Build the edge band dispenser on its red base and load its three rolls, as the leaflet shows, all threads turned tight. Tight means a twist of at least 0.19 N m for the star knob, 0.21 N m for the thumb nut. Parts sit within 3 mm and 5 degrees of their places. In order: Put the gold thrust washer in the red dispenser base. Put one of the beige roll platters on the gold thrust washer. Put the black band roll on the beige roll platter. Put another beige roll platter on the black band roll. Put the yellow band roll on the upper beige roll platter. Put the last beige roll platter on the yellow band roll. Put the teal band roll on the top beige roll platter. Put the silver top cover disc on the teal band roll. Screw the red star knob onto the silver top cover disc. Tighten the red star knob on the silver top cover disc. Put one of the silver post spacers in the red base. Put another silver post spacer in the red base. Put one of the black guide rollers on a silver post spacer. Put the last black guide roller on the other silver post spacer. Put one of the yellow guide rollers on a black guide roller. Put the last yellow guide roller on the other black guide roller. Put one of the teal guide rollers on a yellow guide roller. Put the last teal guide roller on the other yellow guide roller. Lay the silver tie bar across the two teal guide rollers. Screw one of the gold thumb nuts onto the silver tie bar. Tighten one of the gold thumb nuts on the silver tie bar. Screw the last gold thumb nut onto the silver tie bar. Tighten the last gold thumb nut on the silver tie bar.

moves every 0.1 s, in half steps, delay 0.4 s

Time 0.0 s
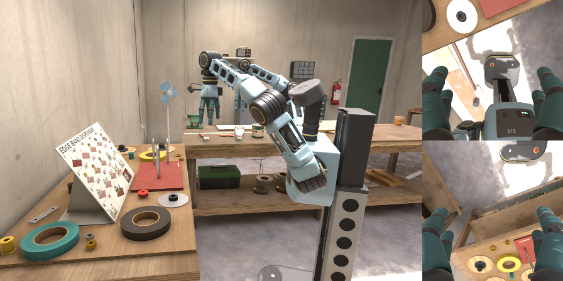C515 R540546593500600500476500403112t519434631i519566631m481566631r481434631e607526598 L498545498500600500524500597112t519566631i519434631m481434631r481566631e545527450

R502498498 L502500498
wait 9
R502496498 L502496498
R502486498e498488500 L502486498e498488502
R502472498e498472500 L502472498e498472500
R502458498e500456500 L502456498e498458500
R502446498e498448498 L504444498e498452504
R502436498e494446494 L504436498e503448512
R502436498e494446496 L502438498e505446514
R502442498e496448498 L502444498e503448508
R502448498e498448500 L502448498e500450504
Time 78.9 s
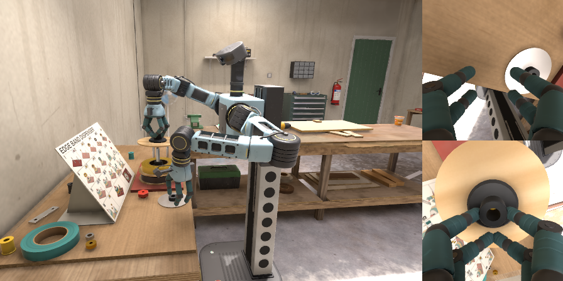C515 R439568516500600500597500476027t518479630i519522631m481506626r481495626e457520591 L471605450489598518449478583044t518530631i519470631m481470631r481530631e554556432

R504572502
R504556502
R504532502
R504514502
R504502502
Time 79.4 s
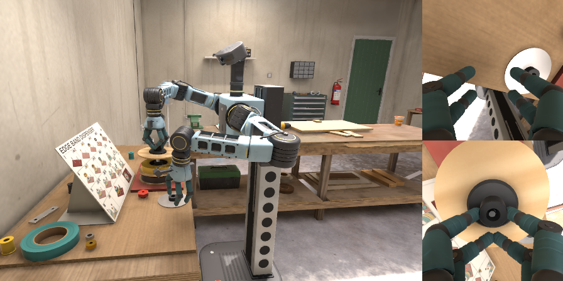C515 R439584517500600500597500476027t518479630i519522631m481506626r481495626e455526592 L471605450489598518449479584044t518530631i519470631m481470631r481530631e554556432

hold
hold
R504498502t500511497i499482494m500493496r500507496
Rt500501500i500501500m500501500r500501500
Rt500498500i500502500m500502500r500498500
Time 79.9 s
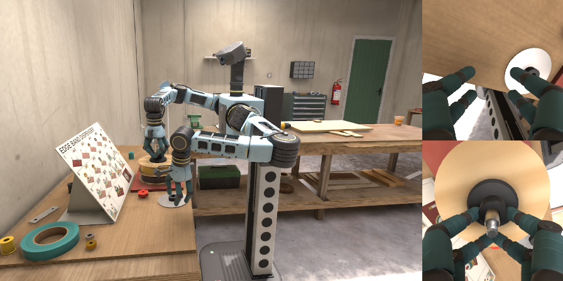C515 R439590516500600500597500476027t519479630i519522631m481506626r481495626e454528592 L471605450489598518449478584044t518530631i519470631m481470631r481530631e554556432

Rt500497499i500504500m500504500r500496500
Rt500490500i500510500m500515503r500483503
Rt500487500i500511500m500520504r500478504
Rt500491501i500506500m500519504r500480504
Rt500498500m500513502r500486502
Rt500502500r500492501
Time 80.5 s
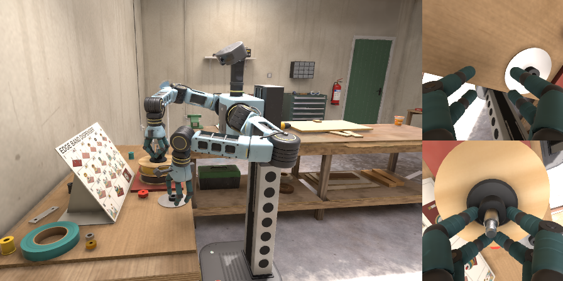C515 R439590516500600500597500476034t519475630i519525631m481510626r481492626e454528592 L471605450489598518449478584044t518530631i519470631m481470631r481530631e554556432

hold
Rm500502500
hold
hold
hold
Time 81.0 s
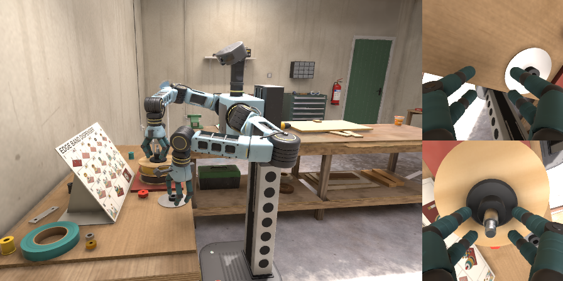C515 R439590516500600500597500476051t519466631i519533631m481531631r481469630e454528592 L471605450489598518449478584044t518530631i519470631m481470631r481530631e554556432

R502488504
R502472504
R502460504
R505458508
R507454518r500499500
R512446535
R516434557
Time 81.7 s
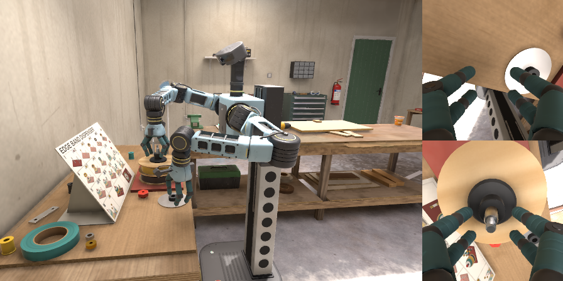C515 R439586517500600500597500476050t519467631i519533631m481532631r481468631e455527592 L471605450489598518449478584044t518530631i519470631m481470631r481530631e554556432

R521422577
R522426593e503456584
R518442599
R511464608
R502484620
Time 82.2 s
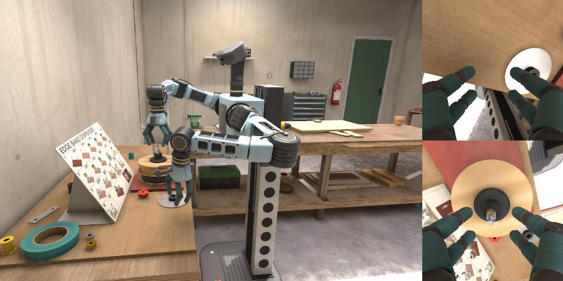C515 R441573525500600499597500476050t519467631i519533631m481532631r481467631e454520601 L471605450489598518449478583044t518530631i519470631m481470631r481530631e554556432

R490494629
R484494631
R482492617
R484490593
R490492561
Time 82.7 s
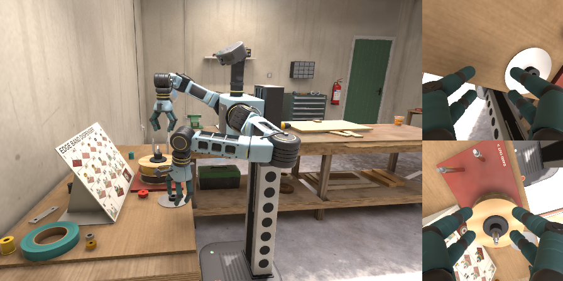C515 R443565549499600499597500476050t519467631i519533631m481532631r481467631e456516625 L471605450489598518449478583044t518530631i519470631m481470631r481530631e554556432

R496496532
hold
hold
hold
hold
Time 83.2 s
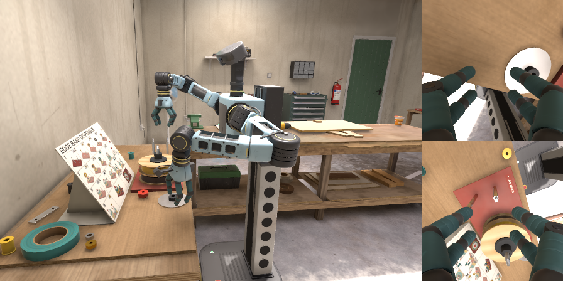C515 R440564567500600499597500476050t519467631i519533631m481532631r481467631e460518641 L471605450489598518449478583044t518530631i519470631m481470631r481530631e554556432

hold
hold
R500500504
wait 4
B498503494
B495509484
B491515472
B488521462
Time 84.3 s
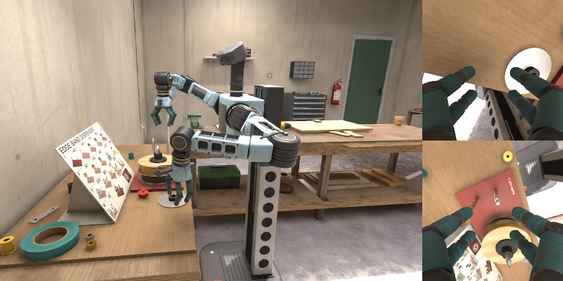C515 R439564568500600500597500476050t519467631i519533631m481532631r481467631e460518641 L471605450489598518449478584044t518530631i519470631m481470631r481530631e554556432

B485527452
B482532443
B480536436
B479539430
B479541426
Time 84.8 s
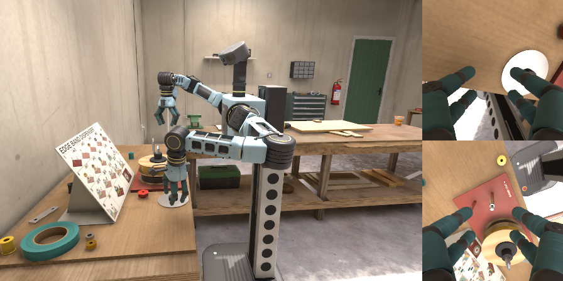C515 R446564571500600500594500467050t519467631i519533631m481532631r481467631e477518642 L466605451491598519458479588044t518530631i519470631m481470631r481530631e545556423

B478543424
B478543423
B478543424
B478541427
B479538431
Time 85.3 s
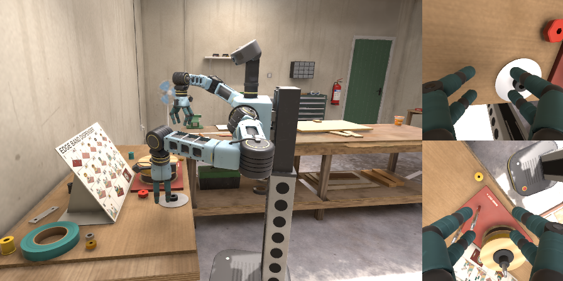C515 R466564575500600500582500443050t519467631i519533631m481532631r481467631e514518635 L454605454496598521482479596044t518530631i519470631m481470631r481530631e522556406

B481535437
B484531444
B486526453
B488520463
B492514474
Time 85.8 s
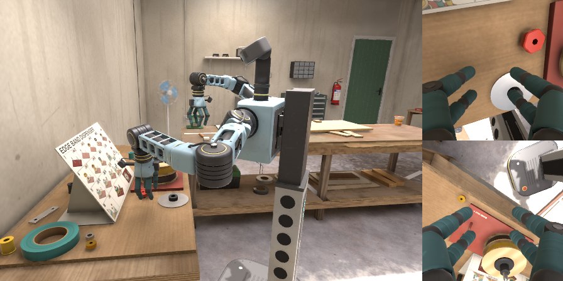C515 R486564573500600500563500423050t519467631i519533631m481532631r481467631e549518618 L441605460502598522509478597044t518530631i519470631m481470631r481530631e494556396

B496508485
hold
hold
hold
hold
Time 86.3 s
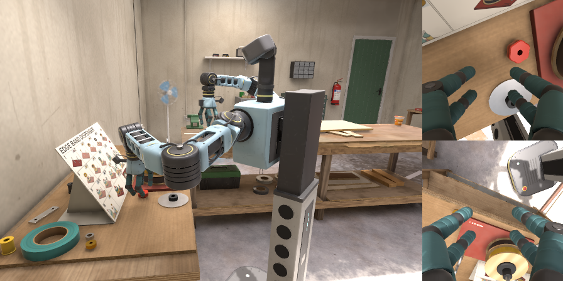C515 R497564570500600500551500414050t519467631i519533631m481532631r481467631e564519608 L436605465505598521524478595044t518530631i519470631m481470631r481530631e480556395

hold
hold
hold
hold
L493488482t501498500i500504499m500503500r500497500
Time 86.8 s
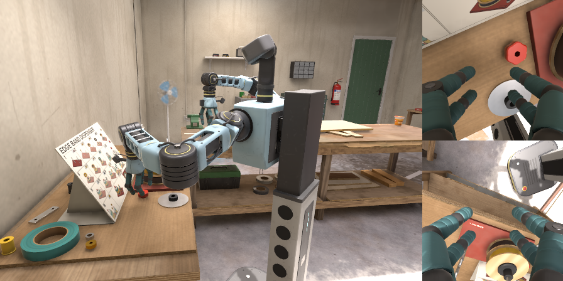C515 R497564571500600500551500414050t519467631i519533631m481532631r481467631e563518608 L435605466505598521524479595044t518530631i519470631m481470631r481530631e481556395

L479476461t501490498i500517496m500515497r500484497
L464458434t500495500i500508499m500507500r500493499
L450444413t500502501i500497501m500498501r500502501
L444430401e502504500
L441422398r500506501e494500502
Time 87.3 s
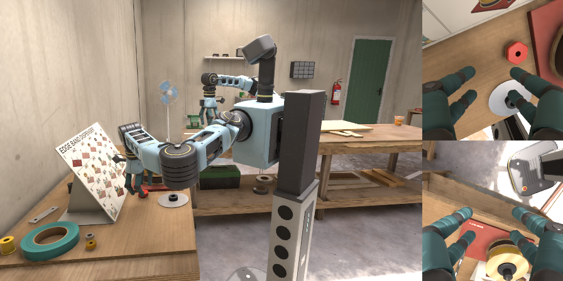C515 R497564571500600500551500414050t519467631i519533631m481532631r481467631e563518608 L434604464505598521524479595041t518529631i519472631m481471630r481529631e482556394

L444412401498498500500t500501500i500497500e482494507
L446404405498490500500e473476510
L448398411498472500500e471464510
L451394417498454500500e471456510
L453394423498438500500
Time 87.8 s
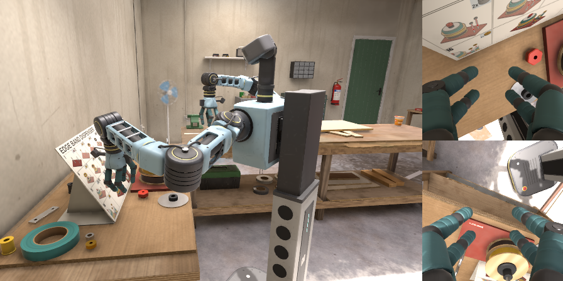C515 R497564571500600500551500414050t519467631i519533631m481532631r481467631e563518608 L423590444505597522524478595040t519529631i519472631m481472631r481527631e482557394

L455398429496430500500e469460514
Re498498498 L460408434496430500500e475452514
Re498498498 L462422438496432502500e479446513
L464446446498440500500e485458515
L469476454498450500500
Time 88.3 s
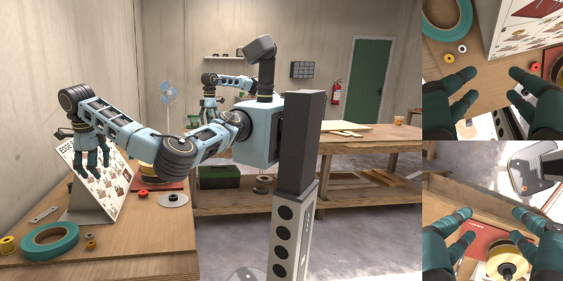C515 R497564571500600500551500414050t519467631i519533631m481532631r481467631e563518608 L411568425499597522495478597041t519528631i519472631m481472631r481528631e476549396

L473514462498452500500
L478554465498444502500
L482590471498432502500
L489618479498422502500
L493634484500420500500
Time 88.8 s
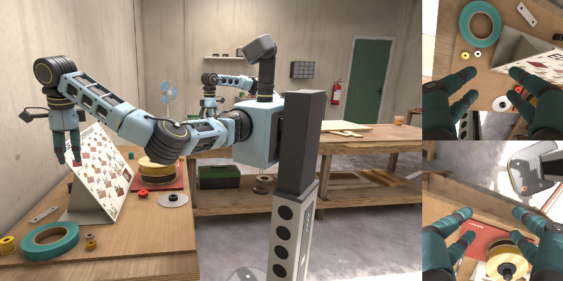C515 R497564571500600500551500414050t519467631i519533631m481532631r481467631e564518608 L402556412490598519452479585041t519528631i519472631m481472631r481528631e473541398

L497642490500422500500
L500642496500436500500
L502638498500454502500
L504622500500472502500e502510498
L504596500
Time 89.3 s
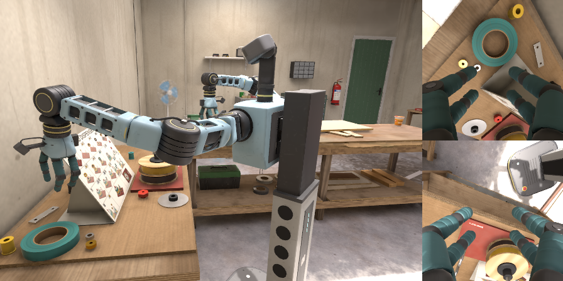C515 R497564571500600500551500414050t519467631i519533631m481532631r481467631e564518608 L398578407483598510415480549041t519528631i519472631m481472631r481528631e483540393

L504564502
hold
L504510502
hold
hold
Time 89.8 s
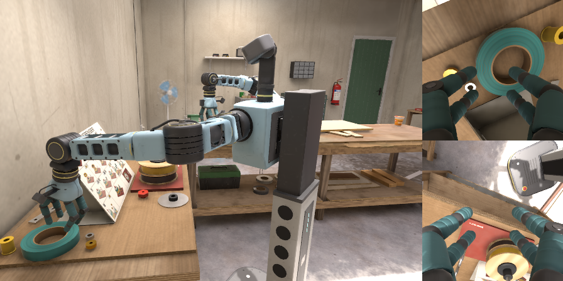C515 R497564571500600500551500414050t519467631i519533631m481532631r481467631e564518608 L397605406480598505405480523041t519528631i519472631m481472631r481528631e483541393

hold
L502522500
L502544500
L502552500
L502544500
